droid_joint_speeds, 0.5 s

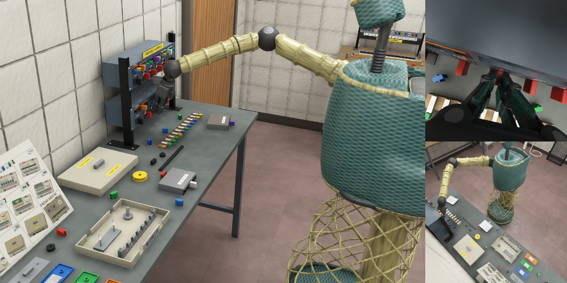R joints 106 22 58 70 -82 -57 46, 1009 -119 996, 36 0 -93, 1 -100 0, 11. Torso joints 671. Base. Camera 84 1637 1851, 30 -83 -46, -93 -35 4

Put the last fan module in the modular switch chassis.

[0.03, 0.02, -0.02, 0.07, -0.02, 0.01, 0.04, 1.00, 0.000, 0.001, 0.000, 0.000]
